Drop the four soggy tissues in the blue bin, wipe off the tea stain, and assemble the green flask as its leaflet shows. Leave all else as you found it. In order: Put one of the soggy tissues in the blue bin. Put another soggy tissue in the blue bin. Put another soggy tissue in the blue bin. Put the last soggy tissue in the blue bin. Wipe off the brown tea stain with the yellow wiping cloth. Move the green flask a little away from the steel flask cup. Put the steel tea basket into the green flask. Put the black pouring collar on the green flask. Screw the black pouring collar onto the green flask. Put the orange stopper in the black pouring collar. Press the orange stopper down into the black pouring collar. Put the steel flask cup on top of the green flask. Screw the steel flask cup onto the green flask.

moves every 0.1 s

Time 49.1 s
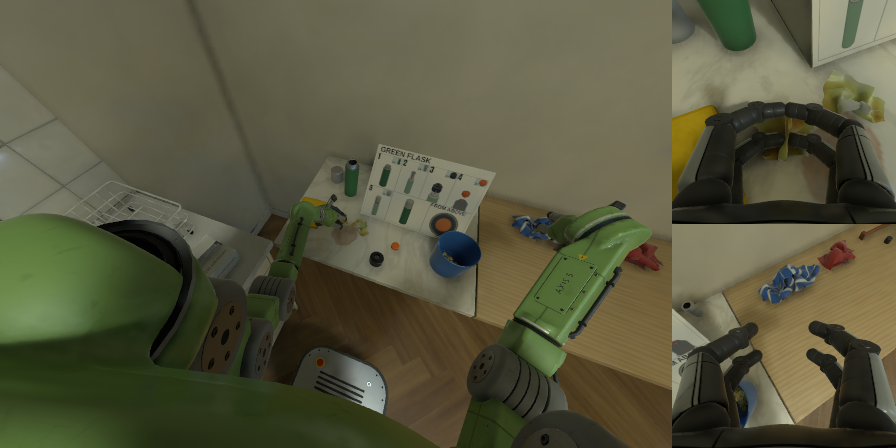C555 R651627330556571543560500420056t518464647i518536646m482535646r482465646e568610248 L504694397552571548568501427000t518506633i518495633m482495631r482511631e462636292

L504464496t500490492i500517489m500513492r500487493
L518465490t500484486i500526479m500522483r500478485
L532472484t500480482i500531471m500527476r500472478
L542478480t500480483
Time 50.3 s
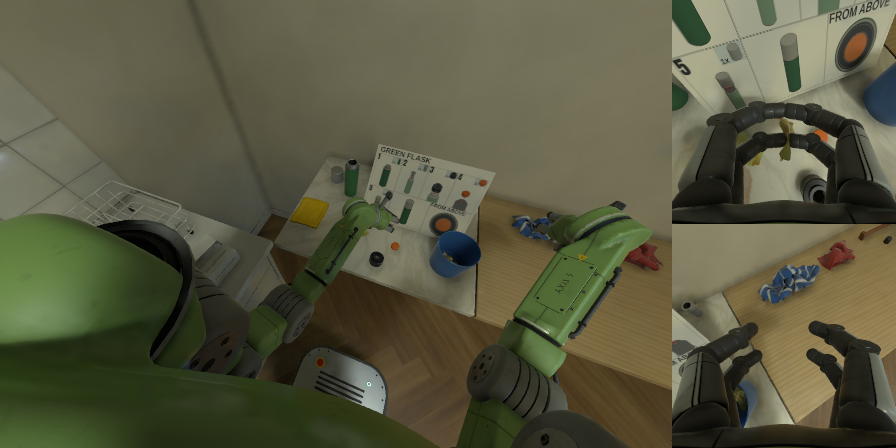C555 R651627330556571543560500420056t518464647i518536646m482535646r482465646e568610248 L550668375551571548568501427000t518505631i518496632m482496630r482510630e473632283

L547484477
L547484476
L547485476
L547484476
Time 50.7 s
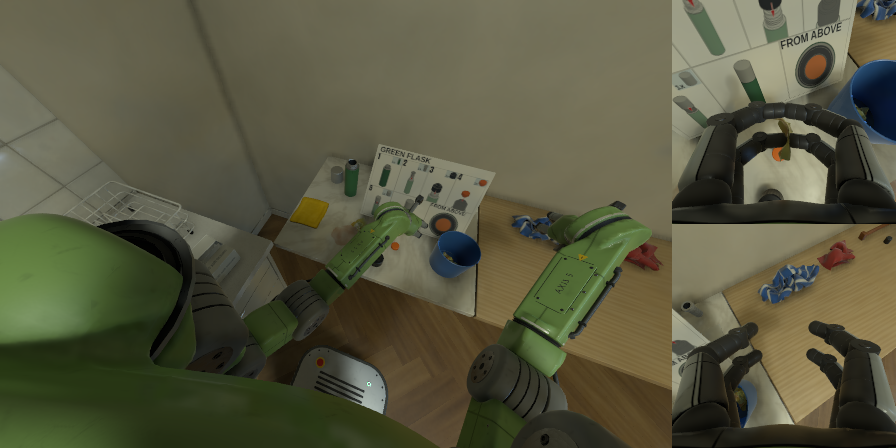C555 R651627330556571543560500420056t518464647i518536646m482535646r482465646e568610248 L571662366551571548568501427000t518505631i518496632m482496630r482510630e482628284

L546484477
L546484477
L546484476
L547484476
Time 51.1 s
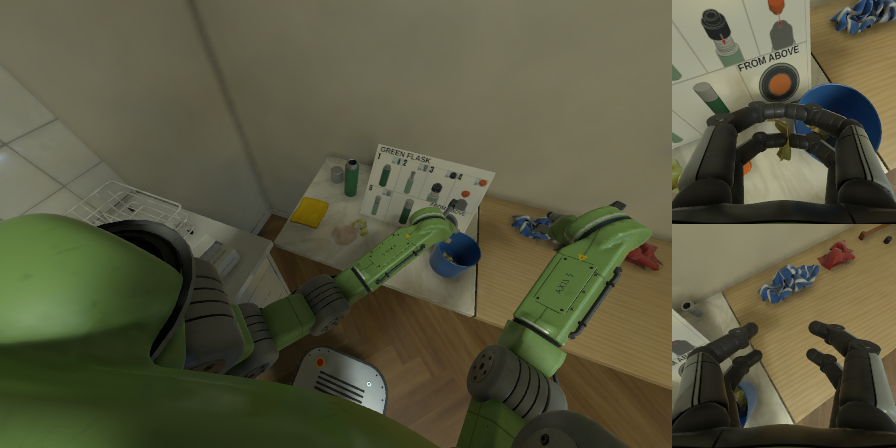C555 R651627330556571543560500420056t518464647i518536646m482535646r482465646e568610248 L590656356551571548568501427000t518505631i518496632m482496630r482510630e493623285

L545486477
L538497480
L529508485
L516517491
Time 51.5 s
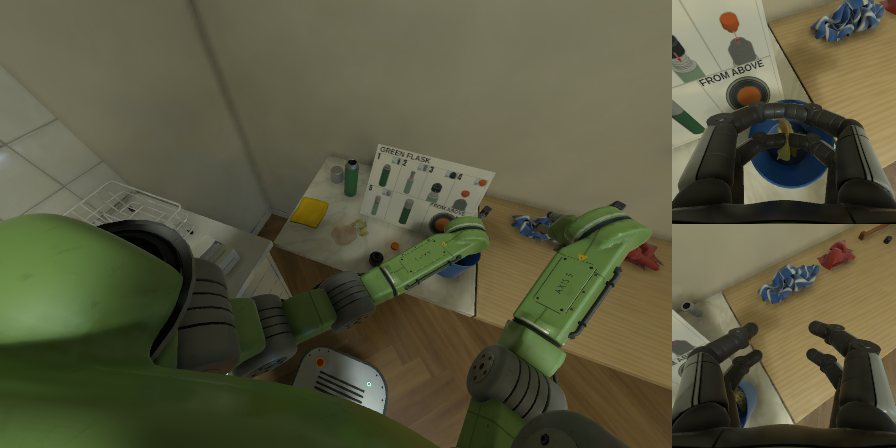C555 R650627330556571543560500420056t518464647i518536646m482535646r482465646e568610248 L607655348551571548568501427000t518505631i518496632m482496630r482510630e505617285

L505518496
L499513498
hold
L498499499500500499500
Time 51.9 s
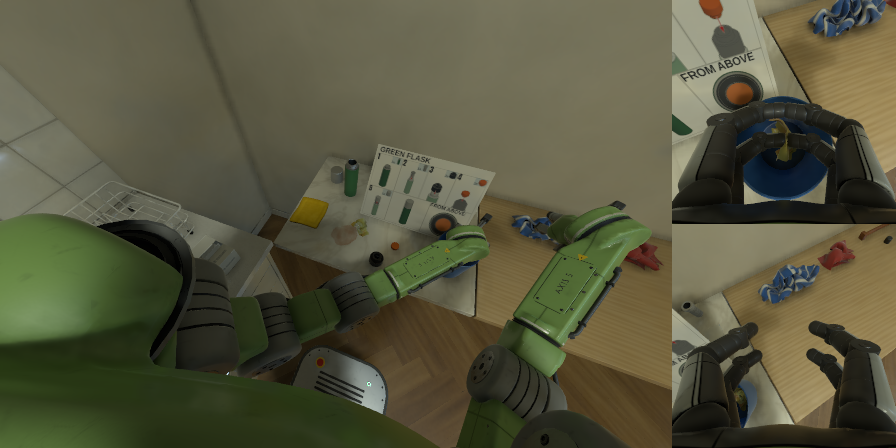C555 R650627330556571543560500420056t518464647i518536646m482535646r482465646e568610248 L609660347551571548568501427000t518505631i518496632m482496630r482510630e506618284

hold
L499499500
hold
hold
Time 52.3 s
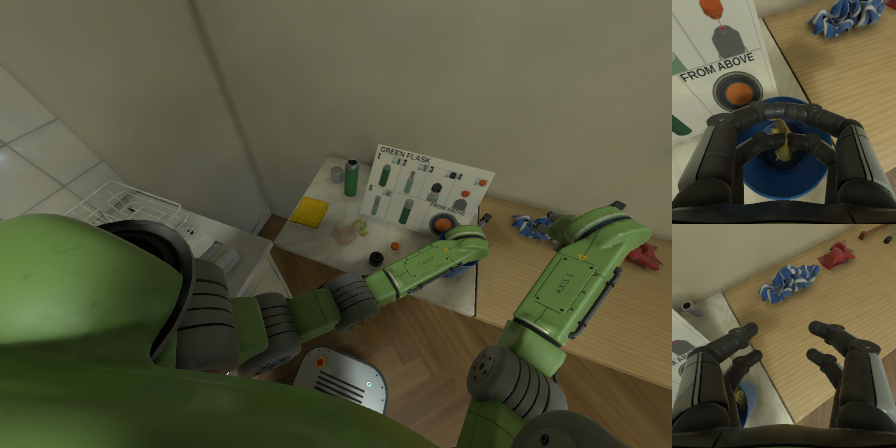C555 R651627330556571543560500420056t518464647i518536646m482535646r482465646e568610248 L609660347552571548568500427000t518505631i518496632m482496630r482510630e506618284

hold
hold
hold
hold
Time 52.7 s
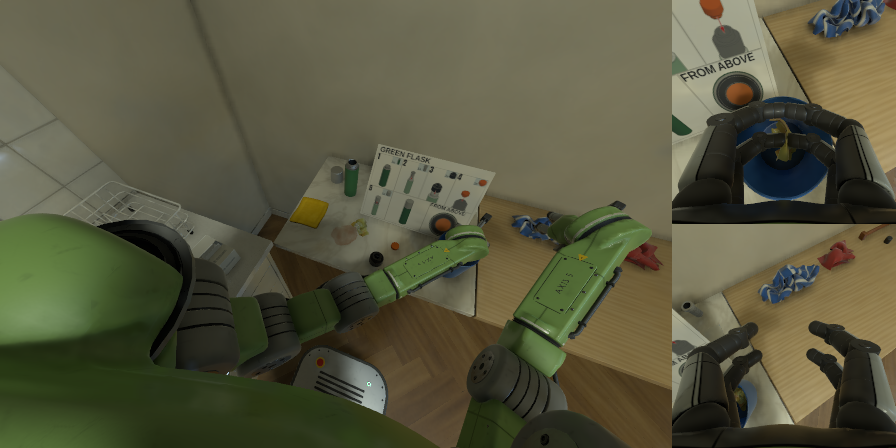C555 R650627330556571543560500420056t518464647i518536646m482535646r482465646e568610248 L609660347552571548568500427000t518505631i518496632m482496630r482510630e506618284

hold
hold
hold
hold
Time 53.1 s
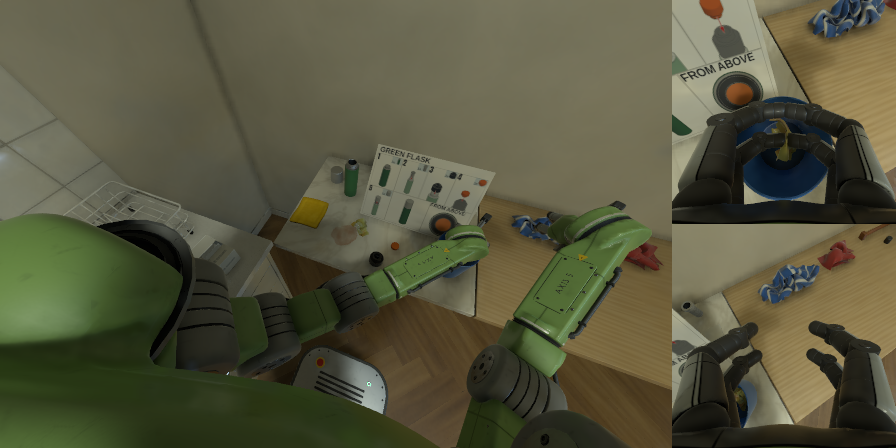C555 R650627330556571543560500420056t518464647i518536646m482535646r482465646e568610248 L609660347552571548568500427000t518505631i518496632m482496630r482510630e506618284

hold
hold
hold
hold
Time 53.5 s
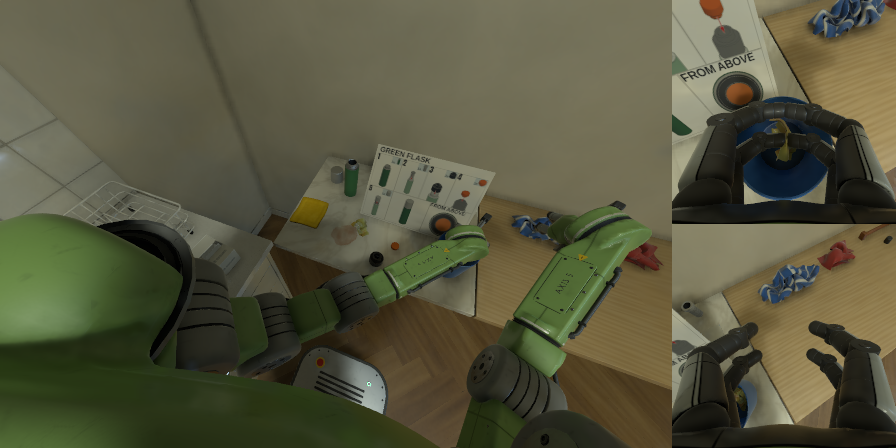C555 R650627330556571543560500420056t518464647i518536646m482535646r482465646e568610248 L609660347552571548568500427000t518505631i518496632m482496630r482510630e506618284

hold
hold
hold
Lt500481485i500529475m500526479r500473481
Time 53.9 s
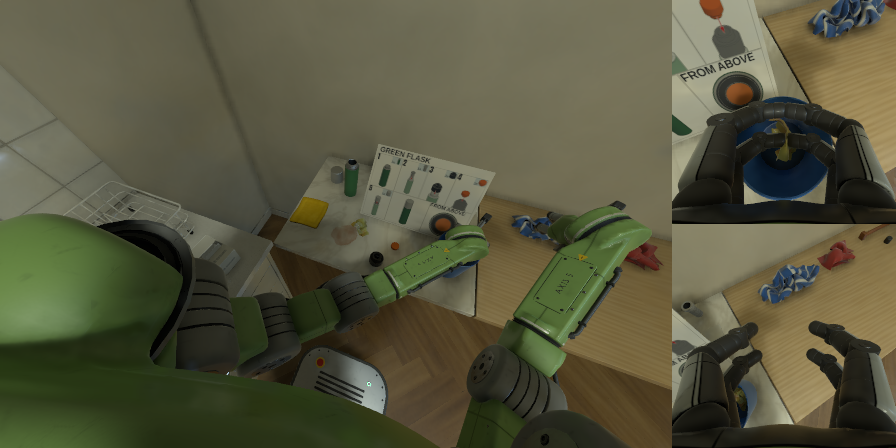C555 R650627330556571543560500420056t518464647i518536646m482535646r482465646e568610248 L609660347552571548568500427000t518505631i518496632m482496630r482510630e506618284

Lt500491496i500517491m500514495r500485495
Lt500520513i500484511m500483513r500512512
Lt500538515i500461514m500461516r500534516
Lt500536511i500462510m500456511r500539512
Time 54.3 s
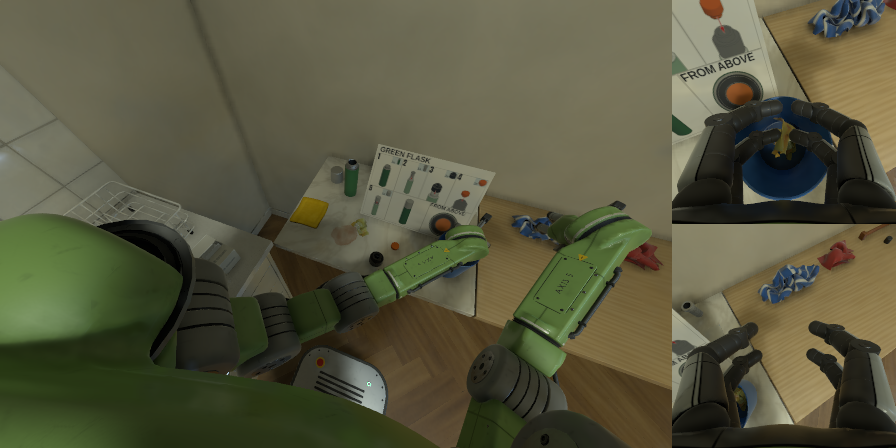C555 R651627330556571543560500420056t518464647i518536646m482535646r482465646e568610248 L609660347552571548568500427026t518524643i518482642m482481642r482521642e506618284

Lt500522503i500471504m500471504r500526505
Li500487501m500489500r500510500
Lr500502500
Lt500502500
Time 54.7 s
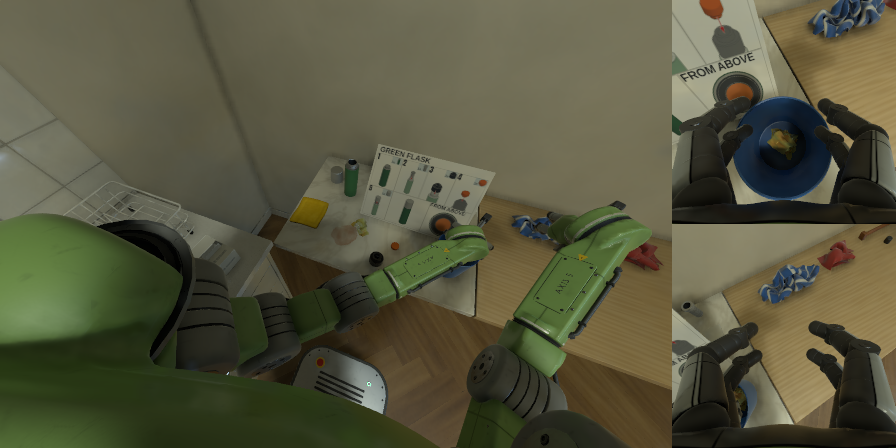C555 R650627330556571543560500420056t518464647i518536646m482535646r482465646e568610248 L609660347552571548568500427075t518545647i518454647m482454646r482547647e506618284

Lt500501500
hold
L499498499
Lt500502500i500498500m500498500r500501500
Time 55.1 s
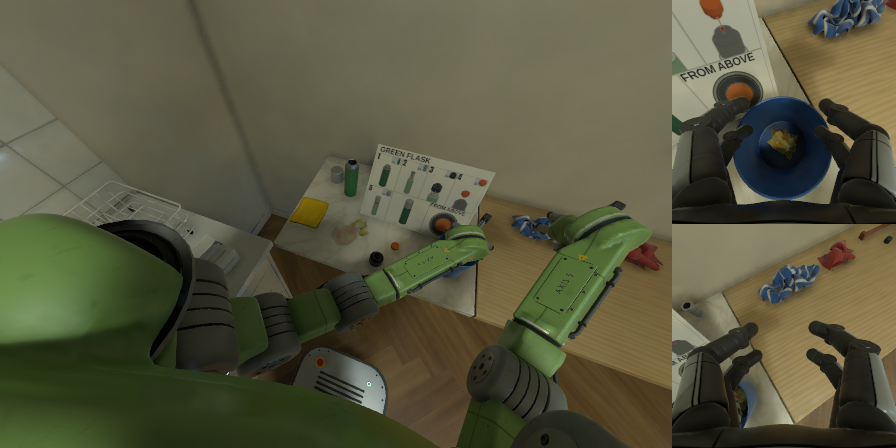C555 R650627330556571543560500420056t518464647i518536646m482535646r482465646e568610248 L609660347552571548568500427077t518546647i518454647m482454646r482547647e506618284

hold
L498498500i500499500
hold
hold
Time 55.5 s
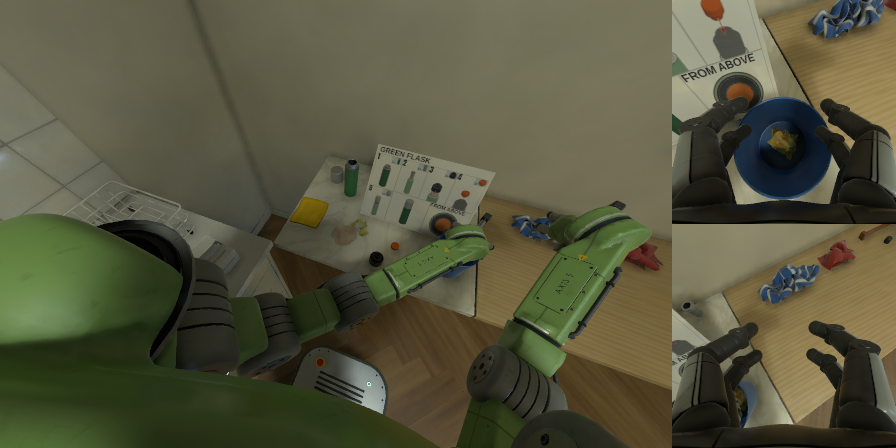C555 R650627330556571543560500420056t518464647i518536646m482535646r482465646e568610248 L609659347552571548568500427080t518548647i518452647m482452646r482548647e506618284

L499499499
hold
hold
Lt500504501i500495501m500495501r500505501
